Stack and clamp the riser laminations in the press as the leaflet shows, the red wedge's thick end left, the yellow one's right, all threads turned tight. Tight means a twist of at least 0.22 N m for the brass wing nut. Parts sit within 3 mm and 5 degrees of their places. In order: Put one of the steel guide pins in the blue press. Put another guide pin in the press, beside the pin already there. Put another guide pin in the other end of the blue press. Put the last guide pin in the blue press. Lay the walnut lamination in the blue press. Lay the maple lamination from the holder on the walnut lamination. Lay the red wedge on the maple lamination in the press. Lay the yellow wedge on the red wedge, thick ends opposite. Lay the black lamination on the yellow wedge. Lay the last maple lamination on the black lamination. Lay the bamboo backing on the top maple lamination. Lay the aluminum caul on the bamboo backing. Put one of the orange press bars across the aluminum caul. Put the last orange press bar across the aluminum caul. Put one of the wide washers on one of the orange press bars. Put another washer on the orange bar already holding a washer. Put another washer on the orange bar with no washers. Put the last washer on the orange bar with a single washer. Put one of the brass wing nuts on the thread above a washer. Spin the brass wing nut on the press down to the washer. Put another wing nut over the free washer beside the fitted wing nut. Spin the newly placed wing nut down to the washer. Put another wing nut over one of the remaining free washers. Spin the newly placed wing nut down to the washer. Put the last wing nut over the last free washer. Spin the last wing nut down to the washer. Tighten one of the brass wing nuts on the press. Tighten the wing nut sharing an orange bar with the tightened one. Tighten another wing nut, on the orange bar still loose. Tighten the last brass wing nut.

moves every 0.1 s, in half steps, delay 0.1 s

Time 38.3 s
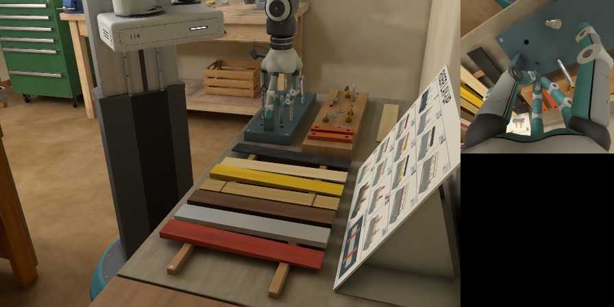C526 R530605539500600501599500485004t500490644i589471645m506509645r494509645l411471645e484454559

hold
hold
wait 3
R500502500
R502508498
R500510498
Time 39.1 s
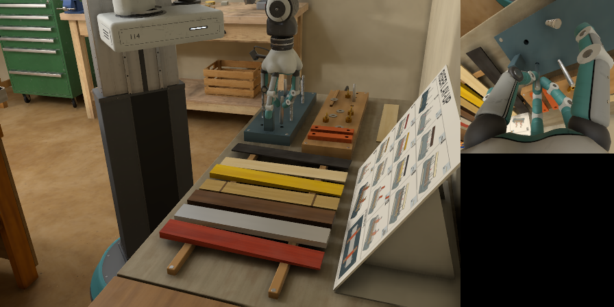C526 R530606539500600500599500485004t500490644i589471645m506509645r494509645l411471645e484454560

R498510500
R496508502
R496508502
hold
R498500500
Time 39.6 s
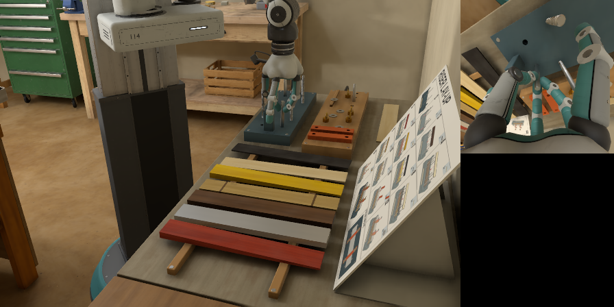C526 R531609539500600500599500485004t500490644i589471645m506509645r494509645l411471645e486456559

hold
hold
R496506502
R496516502
R498518500
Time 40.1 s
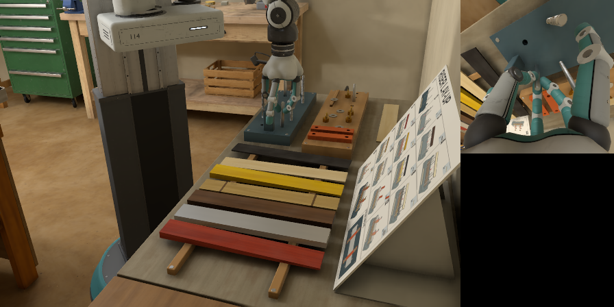C526 R530610539500600500599500485004t500490644i589471645m506509645r494509645l411471645e488457558

R498516500m491489491r509489491
hold
hold
hold
R498500500t500511493m493491493r507491493
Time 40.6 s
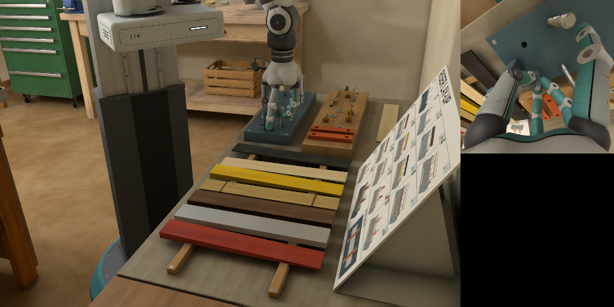C526 R530613539500600500599500485004t500490644i589471645m506509645r494509645l411471645e489459557

Rt500504498m497497498r503497498
Rt500499500m500501500r500501500
hold
Rt500499500m500501500r499501500
Rm501501500
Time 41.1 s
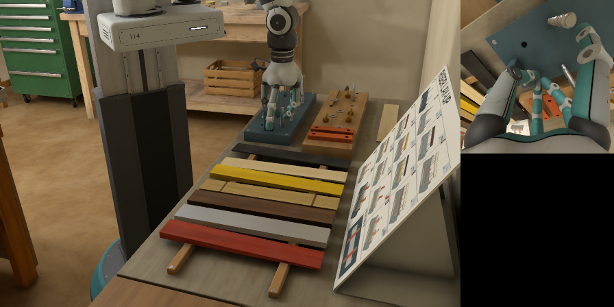C526 R530613539500600500599500485008t500488645i589471645m507510645r493510645l411471645e489459557

Rt500497500m502502500r498502500
Rt500493500i508497496m504505500r496505500l492497496
Rt500492501i513496493m504506501r496506501l487496493
Ri513496492l487496492
R498496502t500497501i513496491l487496491
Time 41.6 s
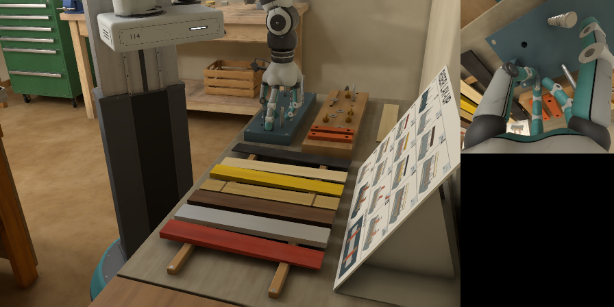C526 R530613539500600500599500485022t500481645i599468640m511515646r489515646l401468640e489459557

R498484502t500499501i512496491l489496492
R498468502i510497492
R500450502i506498495l494498495
R504436506t500498500i503499497m502502500r498502500l496499497
R523432521
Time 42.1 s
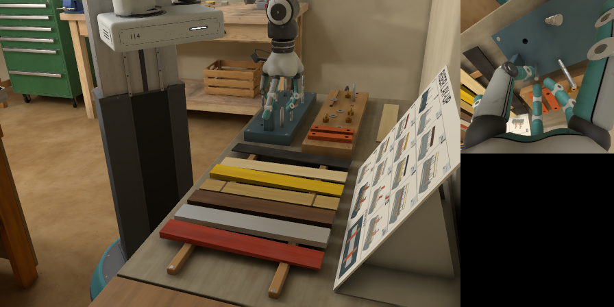C526 R531603539500600500599500485025t500479646i612464630m512517646r488516646l389464631e483453560

R547438539
R570452554
R584470563
R590490567
R590504571
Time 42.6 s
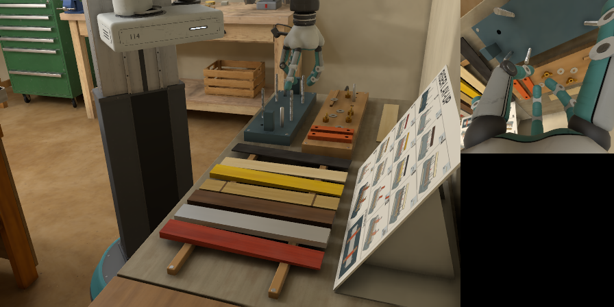C526 R548593552500600499599500485029t500478646i612464629m513518646r487518646l387463629e484451568

R592510571
R592512569
R592514569
R590512569
R582510564
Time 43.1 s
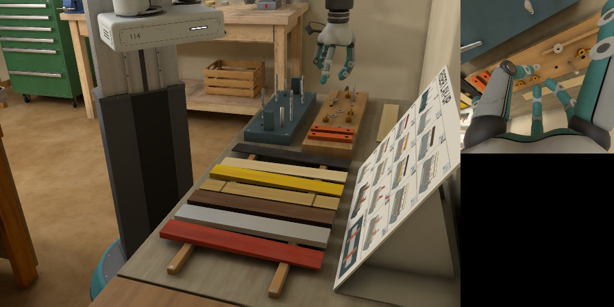C526 R577597573499600499599501485029t500478646i612464629m513518646r487518646l387463629e501466578

R572510558
R557512544
R539512531
R520516517
R504518506
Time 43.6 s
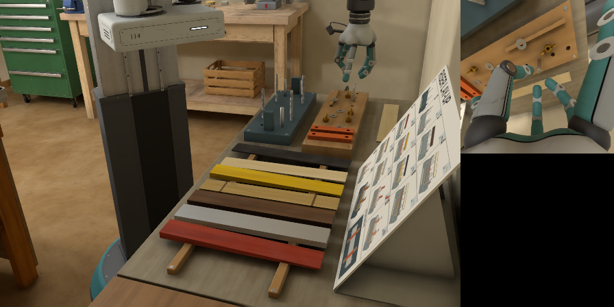C526 R591601584499600500599500485029t500478646i612464629m513518646r487518646l387463629e509477583

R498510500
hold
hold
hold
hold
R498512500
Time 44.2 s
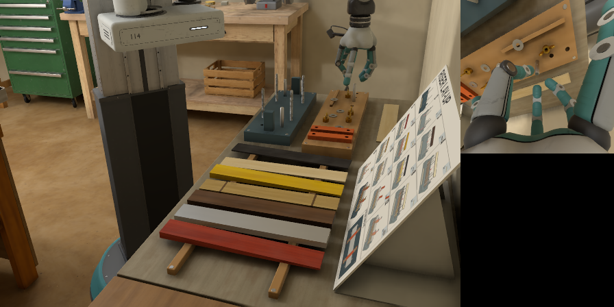C526 R591602584500600500599500485029t500478646i612464629m513518646r487518646l387463629e509478583

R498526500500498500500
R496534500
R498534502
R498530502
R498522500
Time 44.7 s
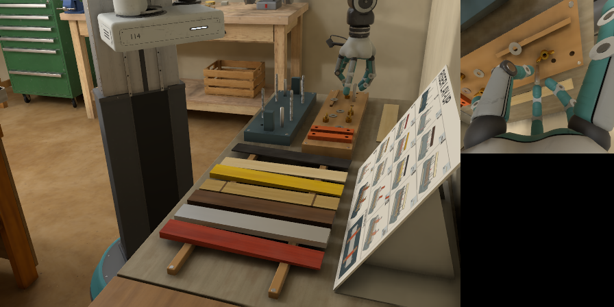C526 R591610584500600500599500485029t500478646i612464629m513518646r487518646l387463629e512482583

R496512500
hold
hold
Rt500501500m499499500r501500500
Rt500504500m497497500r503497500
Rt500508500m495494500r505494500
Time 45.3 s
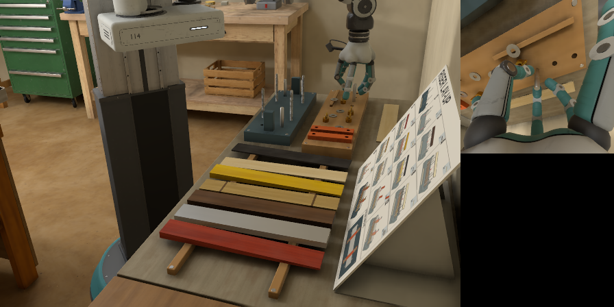C526 R591613584500600500599500485028t500478646i612464629m513518646r487518646l387463629e513484583

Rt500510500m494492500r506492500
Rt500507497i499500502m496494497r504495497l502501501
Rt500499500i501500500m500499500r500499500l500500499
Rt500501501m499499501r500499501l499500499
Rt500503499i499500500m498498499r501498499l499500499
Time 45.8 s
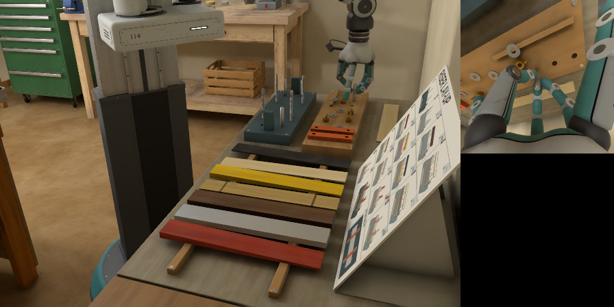C526 R591613584500600500599500485013t500486646i613463629m509512646r491512646l388464629e513484583

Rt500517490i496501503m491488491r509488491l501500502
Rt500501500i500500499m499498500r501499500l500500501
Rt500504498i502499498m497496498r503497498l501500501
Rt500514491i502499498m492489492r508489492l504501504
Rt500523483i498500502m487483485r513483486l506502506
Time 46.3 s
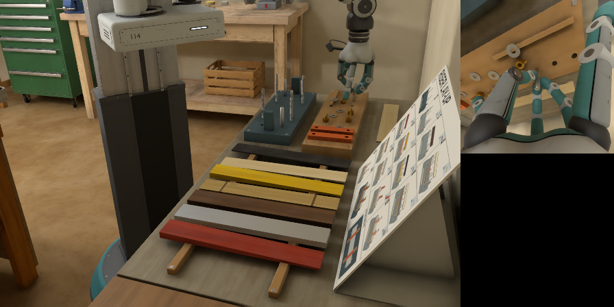C526 R591613584500600500599500485007t500489645i608465633m507509646r493510645l389464631e513484583

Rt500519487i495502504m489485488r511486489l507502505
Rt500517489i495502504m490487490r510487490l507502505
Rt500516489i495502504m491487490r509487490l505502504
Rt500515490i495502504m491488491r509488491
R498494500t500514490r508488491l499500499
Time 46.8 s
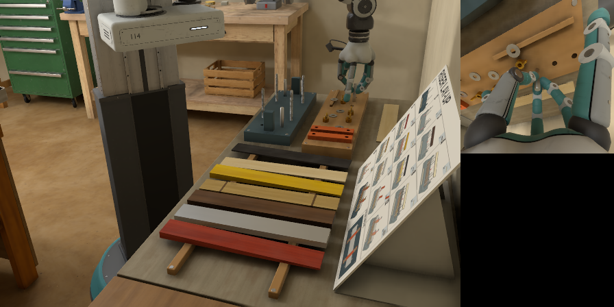C526 R591613584500600500599500485004t500491644i602467639m506509645r493509645l401468640e513484583

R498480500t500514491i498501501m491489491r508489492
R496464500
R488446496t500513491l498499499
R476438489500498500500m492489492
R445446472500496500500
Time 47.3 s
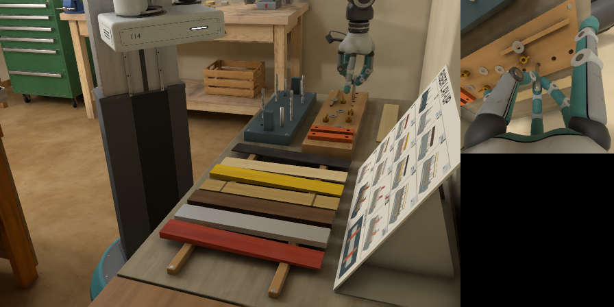C526 R589603583500600500599500486005t500491644i595469643m506509645r493509645l402468641e508476582

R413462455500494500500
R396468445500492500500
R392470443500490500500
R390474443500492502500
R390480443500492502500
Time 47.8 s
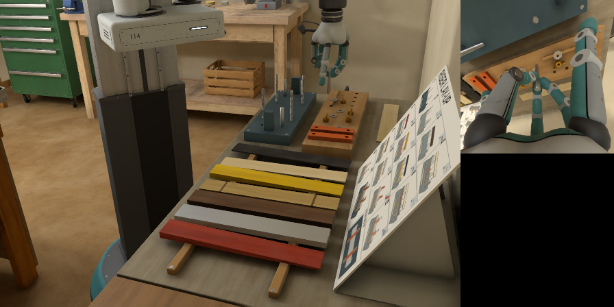C526 R565595570501600500600499493005t500491644i595470643m506509645r493509645l400467640e496460577

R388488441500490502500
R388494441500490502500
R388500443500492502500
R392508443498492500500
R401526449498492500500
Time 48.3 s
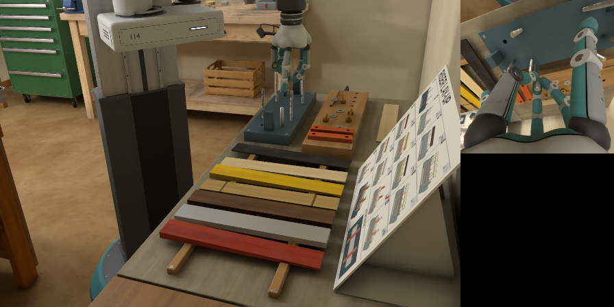C526 R535593554501600501600499501005t500491644i595470643m506509645r493509645l400467640e479448570

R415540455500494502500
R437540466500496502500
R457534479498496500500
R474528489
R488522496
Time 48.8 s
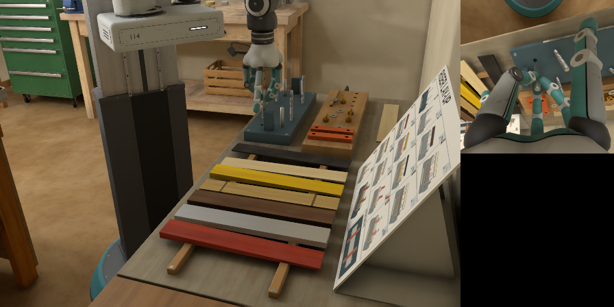C526 R517604544501600500600499506005t500491644i595470643m506509645r493509645l400467640e477449562

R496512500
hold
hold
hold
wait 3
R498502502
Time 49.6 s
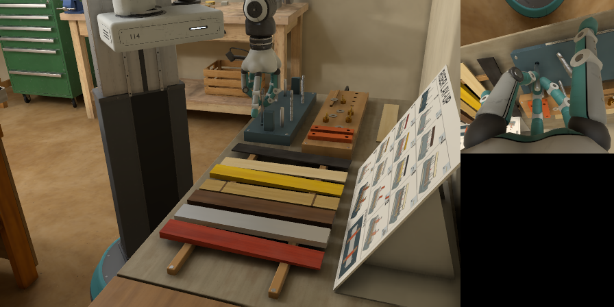C526 R517606544501600500600499506005t500491644i595470643m506509645r493509645l400467640e479450561

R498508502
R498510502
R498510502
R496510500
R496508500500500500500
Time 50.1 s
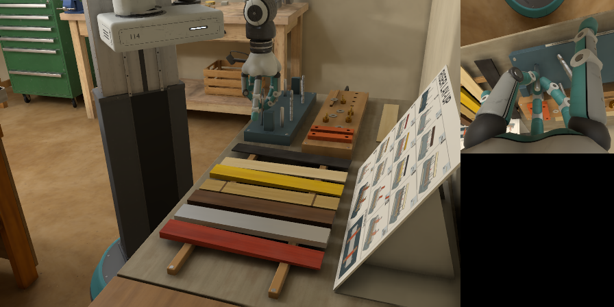C526 R517609544500600500600500506005t500491644i595470643m506509645r493509645l400467640e481452560

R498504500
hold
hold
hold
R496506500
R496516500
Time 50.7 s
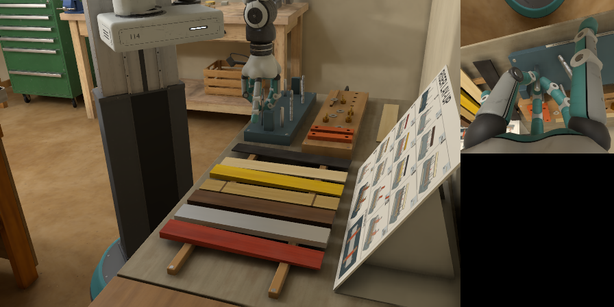C526 R517609544500600500600500506005t500491644i595470643m506509645r493509645l400467640e482452560

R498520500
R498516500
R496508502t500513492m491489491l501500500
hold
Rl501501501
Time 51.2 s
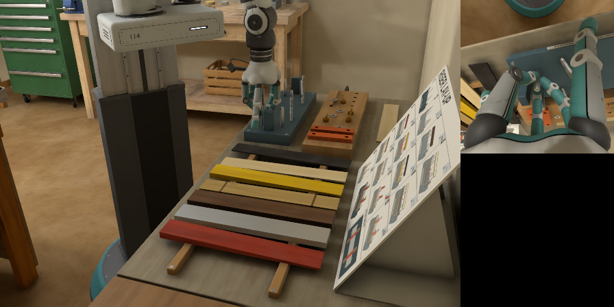C526 R517613544500600500600500506005t500491644i595470643m506509645r493509645l401467640e485455558

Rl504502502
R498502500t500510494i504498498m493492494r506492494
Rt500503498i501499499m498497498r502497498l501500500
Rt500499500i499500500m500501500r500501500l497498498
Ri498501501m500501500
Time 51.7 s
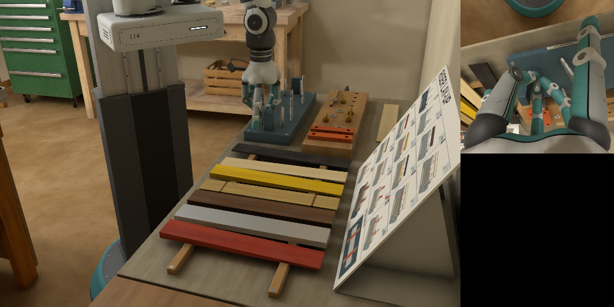C526 R517613544500600500600500506005t500490645i597469642m506509645r493509645l405469643e485455558

Rt500499500i497502502m500501500r499501500l498499499
Ri498501502m501501500
Rt500496500i501500500m502503500r498503500l497499498
Rt500492500i509497494m505506500r496506500l494498495
Rt500492501i513495491m505506501r497505501l490497493
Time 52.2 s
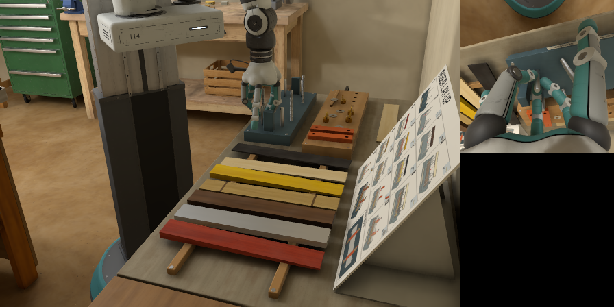C526 R517614544500600500600500506012t500487645i595470643m508511645r491511645l401467640e485455558

Ri509497493l490497492
R498496502t500498501i512496490r499502501l492498493
R498482500t500499501r499501501l495499495
R496466500r499501501l496499497
R496450498500498500500
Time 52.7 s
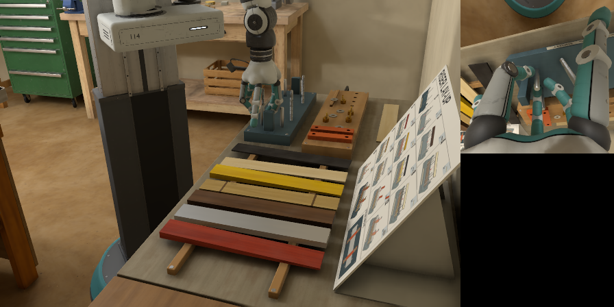C526 R517612544500600500600500506024t500480646i606466636m512517646r489516646l390464631e484454559

R498442488500496500500t500498500i505498495m501502500r498502500
R495454458500486500500t500494500m503505501r496505500
R492474426500476500500t500491500i502499498m505507501r495508500
R491490400500468500500t500489500m507509500r493509500
R489500386500464502500t500489500m507510500r493510500
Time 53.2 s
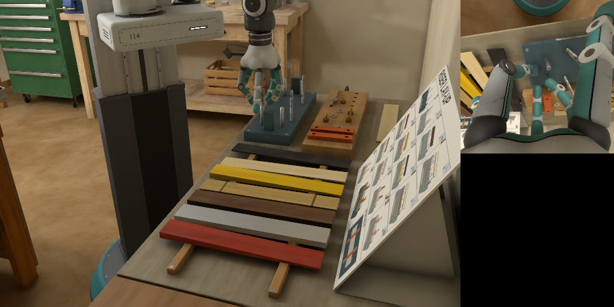C526 R516601532501600500598499520037t500473647i608465634m515521647r484522646l387463629e474449556

R488506382500462502500t500489500i505498495m507510500r493509500
R487512384498462500500i506498494m505507500
R487516386498462500500
R489518386498462500500i504499496
R489520384498464500500
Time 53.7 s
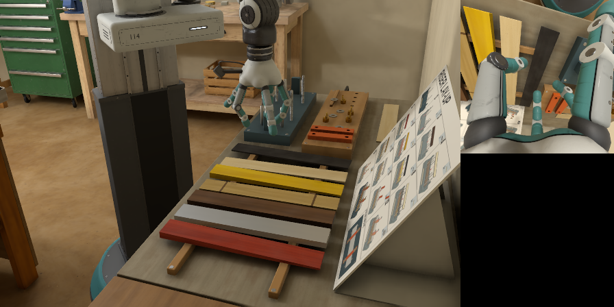C526 R513604500500600501585500553063t500460647i609464632m523532646r477532646l387463629e474457538

R487520386498464500500i504499496
R487520386498462500500i504499496
R489520386498462500500
R489518386498464500500
R489518388498464500500
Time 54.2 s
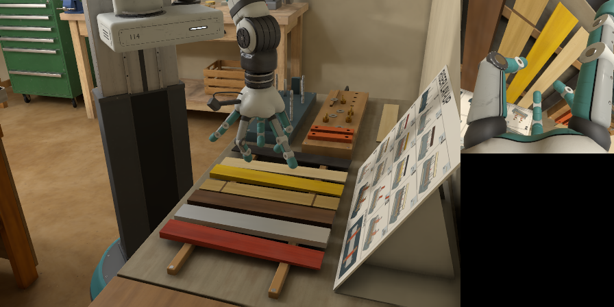C526 R511610468499600501561499579063t500460647i609465632m523532646r477532646l387463629e473472522

R489516400498466498500
R491514414498472498500
R492514434498478500500
R493516454498484500500
R497518476
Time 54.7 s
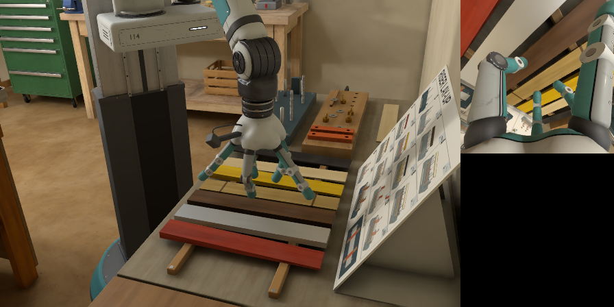C526 R509615444499600501537499593063t500460647i609465632m523532646r477532646l387463629e472486511

R498518492498498500500
R498510500
hold
hold
hold
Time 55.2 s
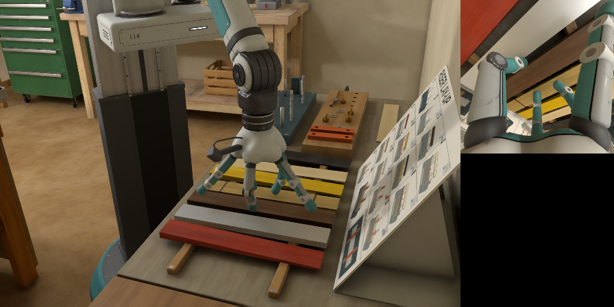C526 R509618442499600500535500594063t500460647i609465632m523532646r477532646l387463629e472489510

hold
R498502502t500503500i503499497m498497500r502498500
R498504502t500505500m497496500r503496500
R498508502500500498500
R498510502m499499500r501499500
R498514502t500508497i502499498m496494498r504495498l502501502
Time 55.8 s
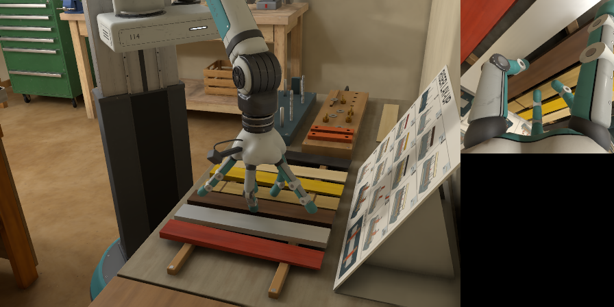C526 R509620442500600500535500594055t500465646i609465632m521529646r479529646l387463629e472490510

R498516502t500499500i504499496m501501500r499501500l500500499
R496512500l500500499
R496506500t500496502i504499496m501502501r499501501l499500499
R498504502r500500501
R498506502
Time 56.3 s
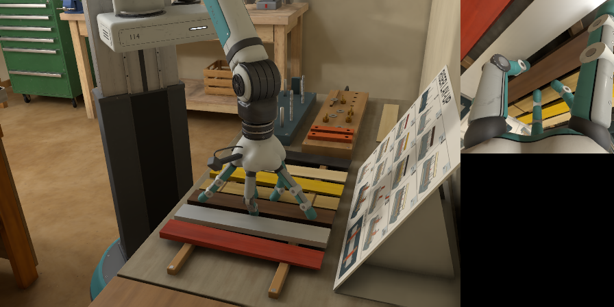C526 R509623442500600500535500594053t500466646i609465632m521528646r479528646l387463629e473492509

Rm499499501r501499501
Rm497496500r503497500
R496504500m495494500r505494500
Rt500500501m499499500r501500500
Rt500507498i502499498m498497498r502496498l502501502
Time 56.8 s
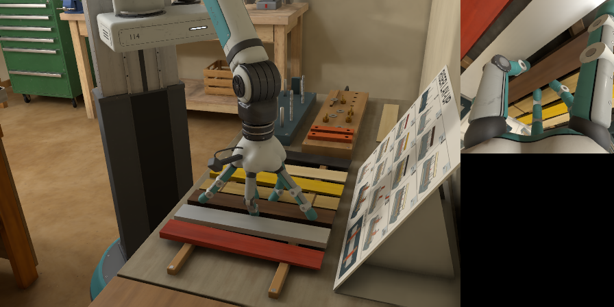C526 R509623442500600500535500594047t500467646i609465632m518525647r482525647l387464629e473492509

Rt500514494i499500501m496493496r504492495l506502505
Rt500517492i496501503m494489494r507488494
Ri494502505m495488495l506502505
Rt500516493i494502505r506487495l506502505
R498498502i494502505m495488495r505487495l506502505
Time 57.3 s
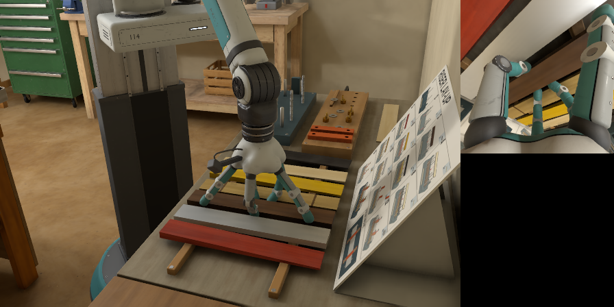C526 R509624442500600500535500594044t500469645i605466636m517525645r484525646l394466634e473493509

Ri496501503l506502504
Rm496488495r504487495l507502504
Rl507502504
Rm496487495l507502504
hold
Ri499501501r503486495l507503504
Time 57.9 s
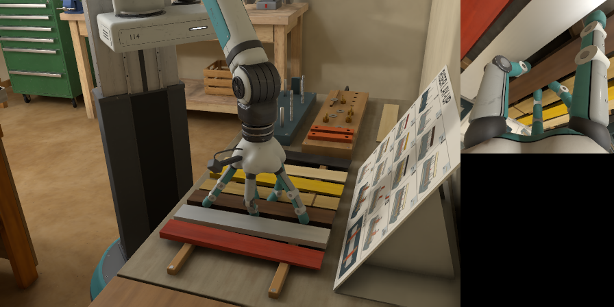C526 R509624442500600500535500594044t500469646i601467639m517525645r484525646l403468641e473492509

hold
hold
R498500502
Rm497487495r502485494l504503502
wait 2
R498484502
R498464504
R498438504
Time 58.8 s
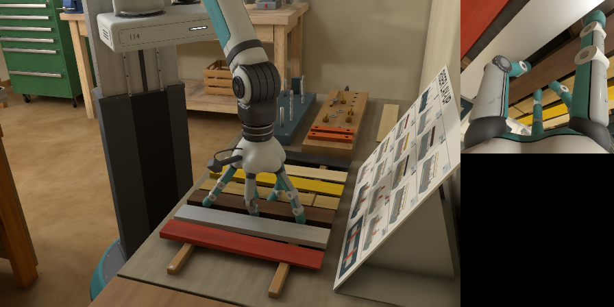C526 R509623442500600500536500593044t500469646i600467640m517524645r484524646l409468644e472492509

R500422512500504500500t500517493m498486496r501485495
R507432544500516500500
R514452580500528500500
R519464605500534500500t500517492m497487494r500484494
R523468615500538500500
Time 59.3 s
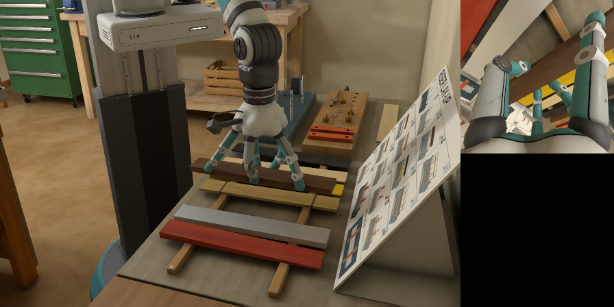C526 R511607452500600500546500589044t500469646i600467640m518524646r484524646l409469644e472476517

R523472617502540500500
R521474615502540500500
R521474615502540500500m498487495r499485495
R521472617502540500500
R521472617502540500500
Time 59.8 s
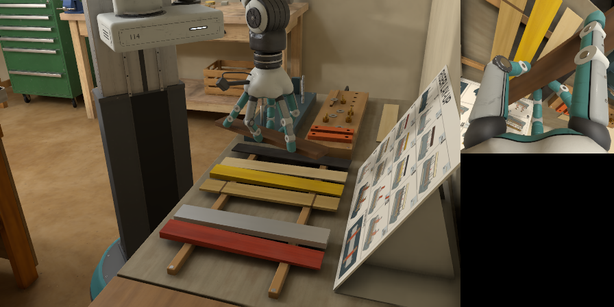C526 R517600483500600499575500566044t500468646i600467640m518523645r483524646l409469644e474460535

R523472617502540498500
R523474615502540498500
R521476615502540500500
R523482617502540500500t500518492m499487496r498484495
R522488619502542500500
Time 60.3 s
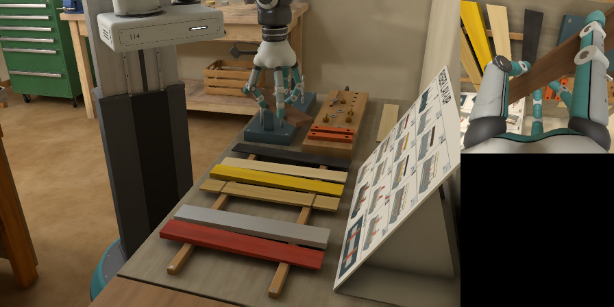C526 R524593515500600499595500533044t500468646i600467640m518523645r483524646l409469644e473450552

R522492619502542500500
R522496619502540500500
R522498619502540498500
R523498617502540498500
R523500611502538500500
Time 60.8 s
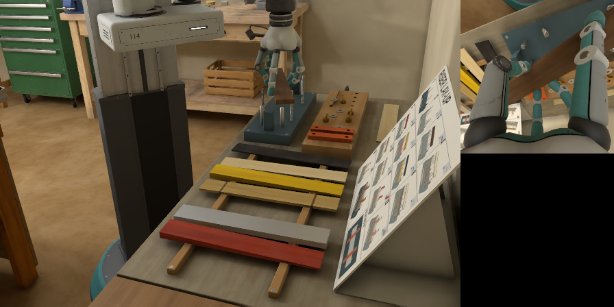C526 R531592551500600499599500490044t500468646i600467640m518524646r483524646l409469644e475445570

R521504599502534500500r497484495
R516514575502526498500
R511522548502518498500
R505528526
R502532510502502500500
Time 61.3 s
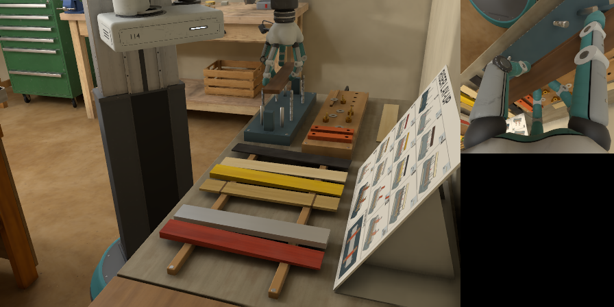C526 R535595571500600499594500466044t500468646i600467640m518524646r483524646l409468644e479447577

R498530502
R498524500m500487496r496484495
R498512500
hold
hold
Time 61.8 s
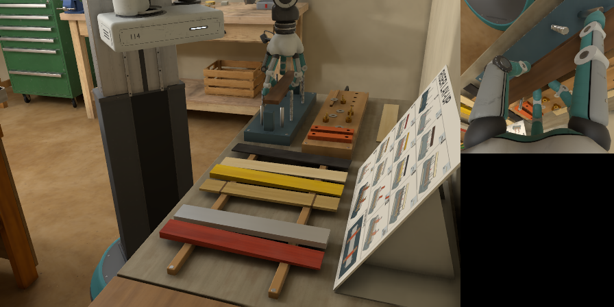C526 R536602572500600500594500465044t500468646i600467640m518524646r483524646l409468644e485451577

hold
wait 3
R498502496496502500500
R498506492494504502500
R498508494
R498508498498502500500
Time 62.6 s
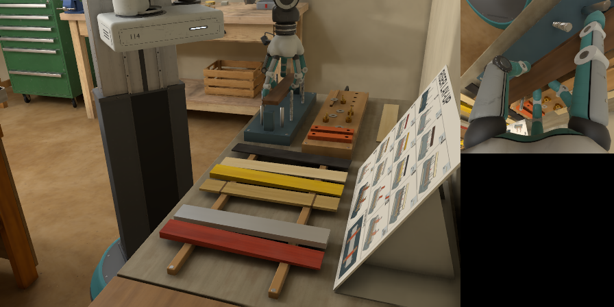C526 R536603571499600498593500464044t500468646i600467640m518524646r483524646l409468644e486452577

R498504500
R498502504
R498502504502500500500
R498504500504500498500
R498506498504500498500
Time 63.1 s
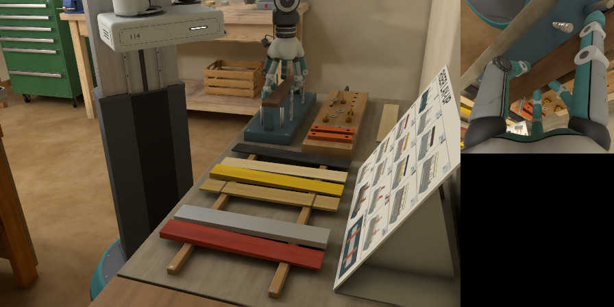C526 R536605571499600498593500463044t500468646i600467640m518523646r483524646l409468644e487453577

R498506498504500498500
R498506498
R496506498502500498500m501487495
hold
hold
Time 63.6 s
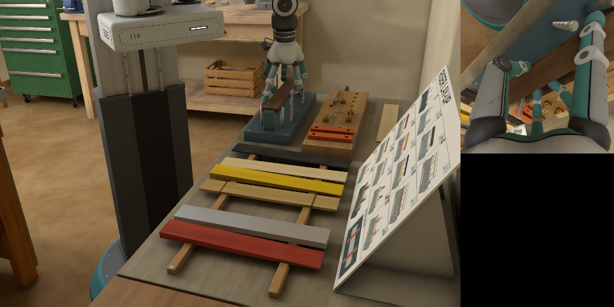C526 R536607571501600501593500463044t500468646i600467640m518523646r483524646l409468644e489454576

hold
R498510502
R498524502
R498534500
R498536500
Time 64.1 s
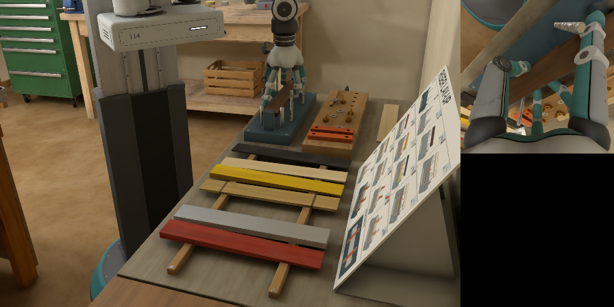C526 R536611571501600501593500463044t500468646i600467640m518523646r483524646l409468644e491456576

R498532500
R498526500
R498520500
R498514500
hold
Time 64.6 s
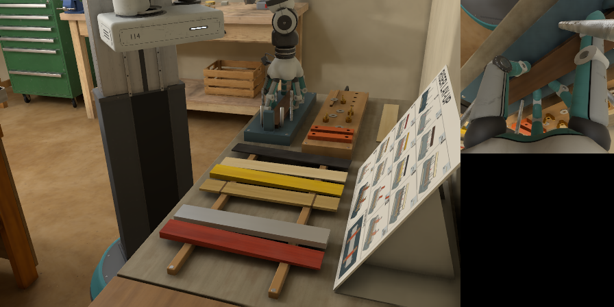C526 R536619571501600501593500463044t500468646i600467640m518523646r483524646l409468644e497462575

hold
Rr495485496
hold
R496502500t500514494i501500499m501490497r500491497l501502501
Rt500505498i499500500m500496499r499496499l501501500
Rt500499500i500500501m501500500r499500500l501500500
Ri501500499r499500500l499500500
